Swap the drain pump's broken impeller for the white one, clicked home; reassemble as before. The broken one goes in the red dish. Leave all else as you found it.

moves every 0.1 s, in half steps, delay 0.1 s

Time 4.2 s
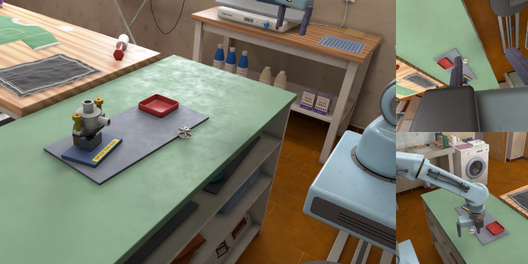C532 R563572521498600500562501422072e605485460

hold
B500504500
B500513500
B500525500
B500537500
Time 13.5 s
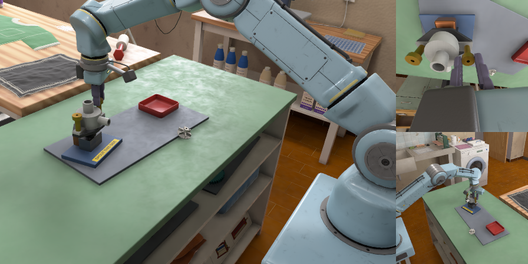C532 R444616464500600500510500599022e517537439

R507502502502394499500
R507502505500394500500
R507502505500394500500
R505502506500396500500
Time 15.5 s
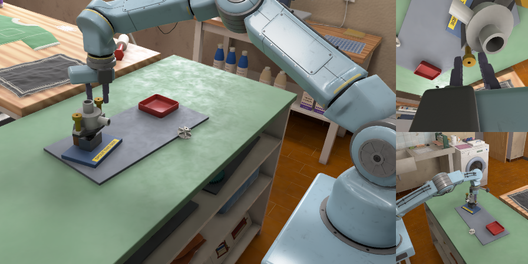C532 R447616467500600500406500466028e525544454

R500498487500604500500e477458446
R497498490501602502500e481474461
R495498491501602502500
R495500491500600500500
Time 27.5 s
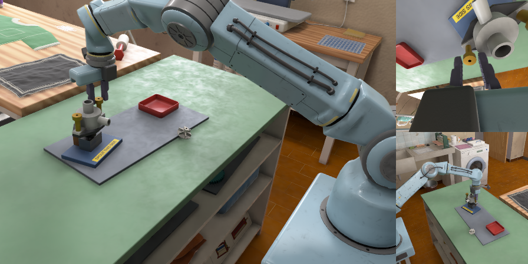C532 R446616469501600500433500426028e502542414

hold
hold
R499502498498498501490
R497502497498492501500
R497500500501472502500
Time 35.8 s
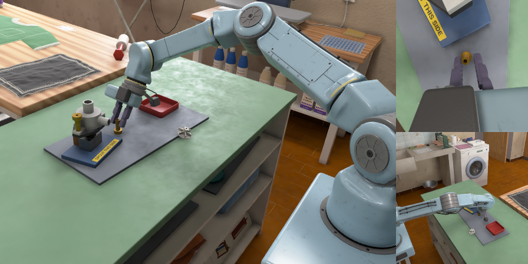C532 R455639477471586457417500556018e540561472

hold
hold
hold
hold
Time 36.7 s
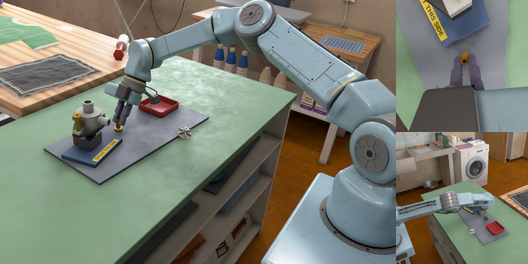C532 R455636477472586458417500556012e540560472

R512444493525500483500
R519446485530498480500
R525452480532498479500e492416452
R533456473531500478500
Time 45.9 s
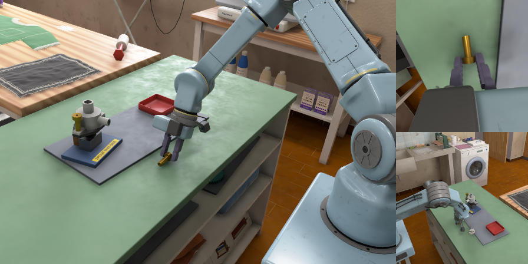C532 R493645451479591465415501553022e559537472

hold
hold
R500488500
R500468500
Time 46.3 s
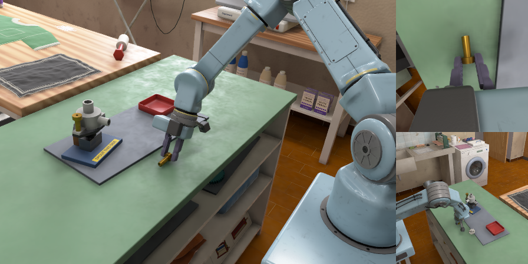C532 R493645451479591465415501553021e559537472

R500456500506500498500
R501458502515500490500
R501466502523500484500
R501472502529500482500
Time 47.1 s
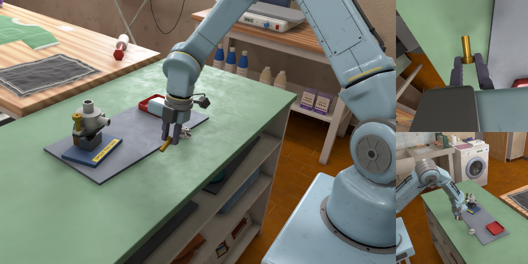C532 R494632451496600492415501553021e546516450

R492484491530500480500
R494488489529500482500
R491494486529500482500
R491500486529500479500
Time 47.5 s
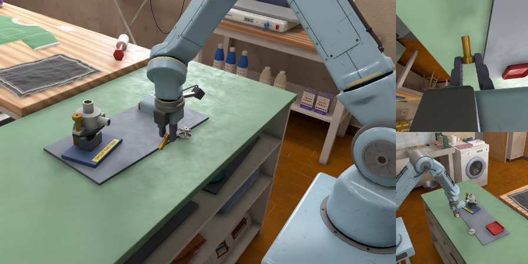C532 R492629449509599514416500554021e535512433

R490504488529500479500
R490508488530498480500
R493512488532498479500
R494514489532500479500
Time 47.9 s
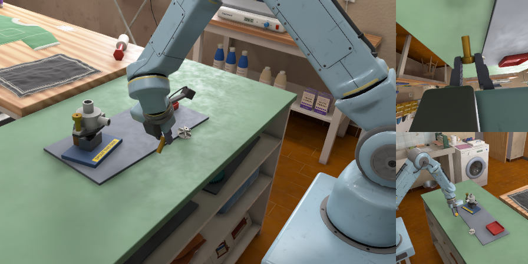C532 R491629447522592532416501554021e523514419

R495516494532500479500
R496518495532500479500
R497520497530500480500
R500520500530500480500
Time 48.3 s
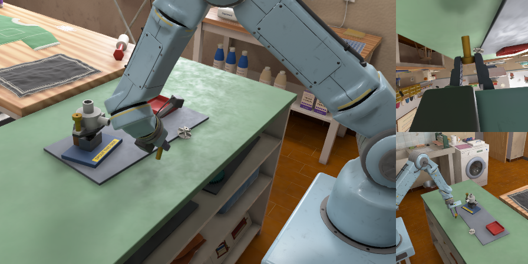C532 R489632445535577553416501554021e511523406

R500518500529500482500
R500516500524500485500
R500514500515500490500
R500514500
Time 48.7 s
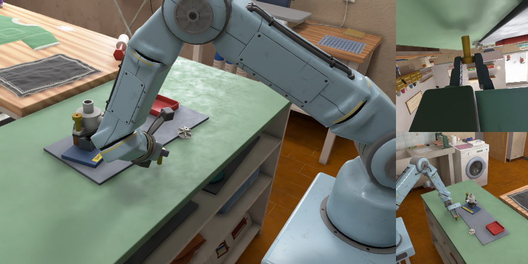C532 R489637445545557569416500554021e502535397

R501510502
hold
hold
R500504500500500500510
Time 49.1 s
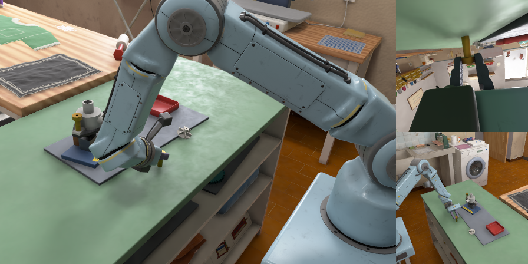C532 R489638445546554571416500554021e500538396

R500504500500500500506
hold
hold
R502498499
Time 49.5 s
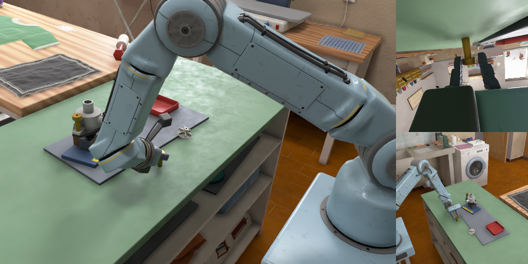C532 R489639445546554571416500554028e500538396

R503498497
R503488497498506501500
R503472497496516501500
R502460496494538505500
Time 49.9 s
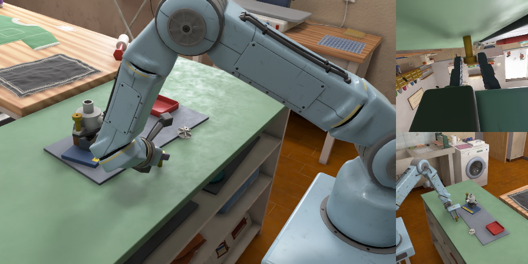C532 R490638444547554570417500556028e501537396

R499458493492564509500
R495460491492580512500
R491460489491586515500
R486460489493586516500
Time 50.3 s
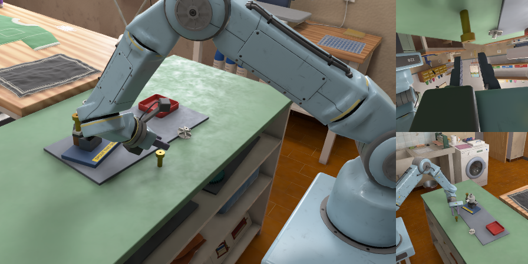C532 R490630443564560548440500580028e504534404

R481462490495586517500
R476462489500588516500
R472464492503586516500
R469464494504588517500
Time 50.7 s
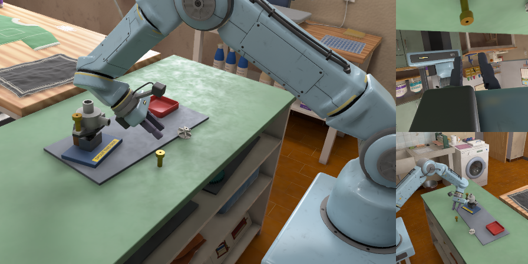C532 R486621441571570494508500600028e507533416

R469464494507586515500
R466464497509586514500
R462466498510586512500
R463468502513586510500
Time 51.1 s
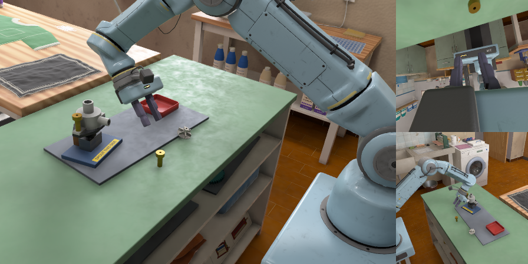C532 R480614439550578462561500579028e513528423

R460468502516586507500
R458468503517586505500
R458470506515586503500
R458470509517586502500
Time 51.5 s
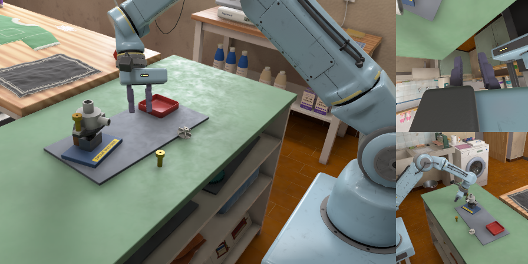C532 R470606439510586450598499519028e518520419

R458472509517586499500
R458474509516584495500
R458476511514586491500
R458480511512586490500
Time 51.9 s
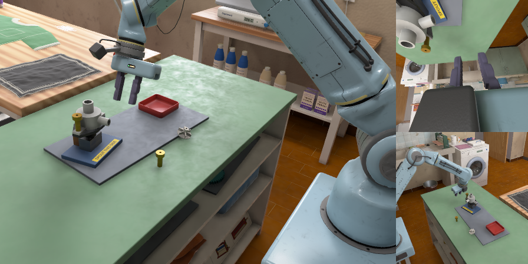C532 R461600441483592464590500456028e520514408

R458484511511588488500
R456488510510586487500
R455494511509586485500
R456504510505586483500
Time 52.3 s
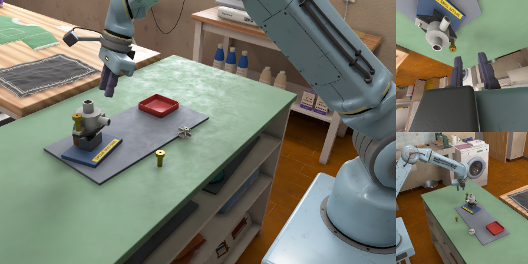C532 R452596443475596487545499411028e515516394

R461516509502586483500
R468526508500586484500e448580468
R474534506497586484500
R481538502493586485500
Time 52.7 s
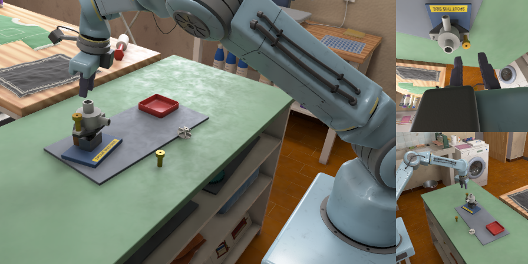C532 R443599445485599502482500402028e504531385

R487542503491586486500
R493540501491576489500
R494534499492562491500
R497520500495540497500
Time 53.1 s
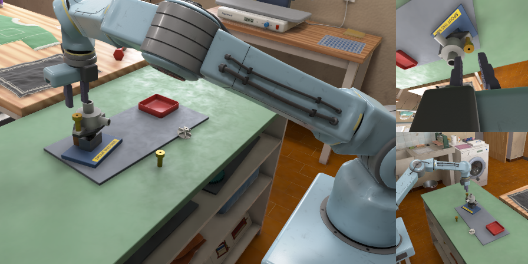C532 R440608446498600502428500431028e496546386

R500510500497518500500
hold
hold
hold
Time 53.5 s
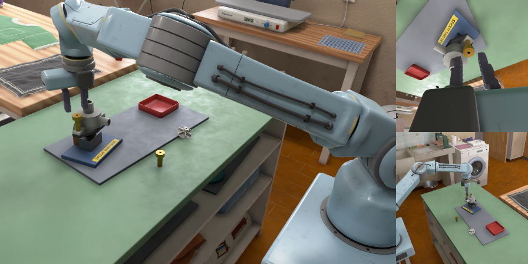C532 R440610446500600500416500446028e495550387

R500512500
R500524503
R498530501
R499526498
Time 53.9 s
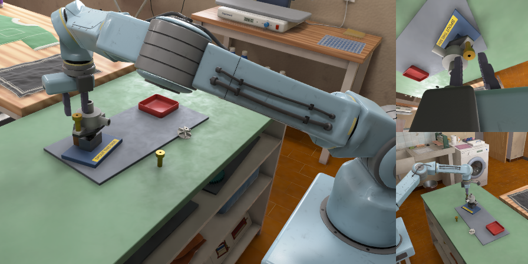C532 R440613446500600500416500445028e495551387

R497516497
hold
hold
R500500500500498500487
R498500501500492500500
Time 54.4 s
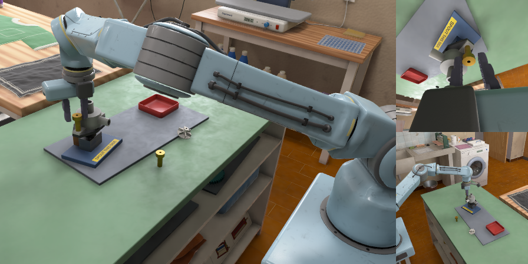C532 R439617445500600500416500445028e494553387

R497498503500472500500
R495498504500448500500
R494498505500424500500
R492498506500404500500
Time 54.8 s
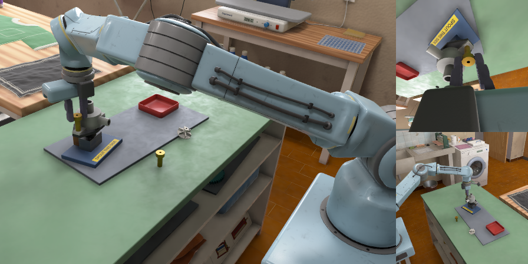C532 R439617446500600500430500429022e494551388

R491498505500394500490e507482525
R491498502500392500500
R490498500500394500500
R490498498500392500500
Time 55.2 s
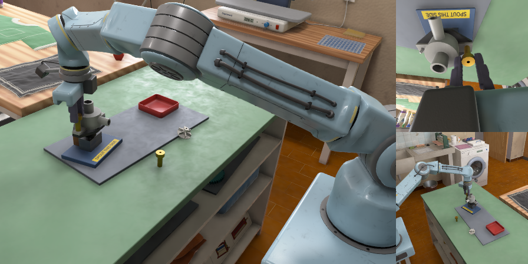C532 R437617447500600499497499400022e496547394

R492498496500394500500
R493498495500396500500
R494498492500394500500
R495498491500394500500
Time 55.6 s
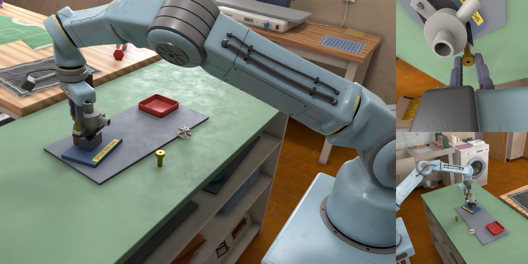C532 R435616446500600499570499429022e498543399

R498498491500394500500
R500498490500394500500
R502498490500394500500
R504498492500394500500e512484511
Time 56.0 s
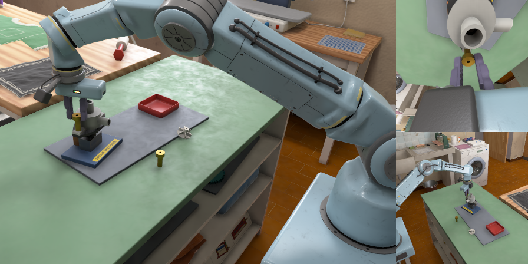C532 R434616444500600500600500501022e500540404

R506498492500392500500
R506498492500394500500
R508498494500394500500
R509498495500394500500
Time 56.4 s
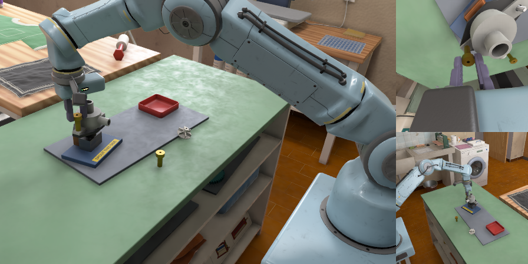C532 R435616442500600500575500566022e503536407

R510498500500396500500
R510498500500394500500
R510498502500394500500
R511498504500394500500
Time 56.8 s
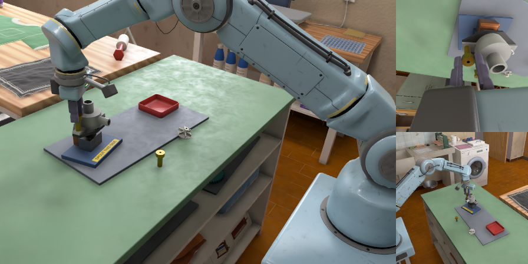C532 R437616441500600500505500600022e506533413

R509498505500396500500
R508498506500396500500
R506498508500394500500
R505498509500394500500
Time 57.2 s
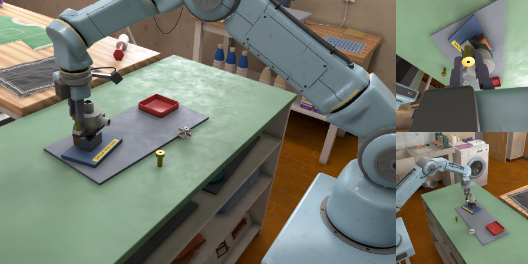C532 R439616442500600500432500573022e510531419

R503498510500394500500
R500498510500396500500
R499498511500394500500
R498498510500396500500
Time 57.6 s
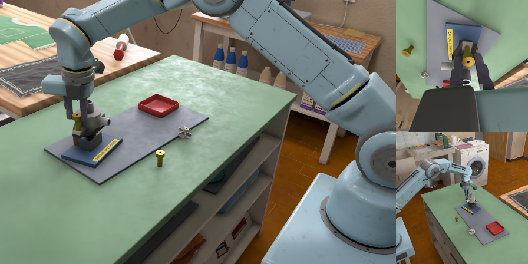C532 R440616444500600500400500502022e513532426

R496498508500414500500e501510514
R497498505500436500500
R497498503500464500500
hold
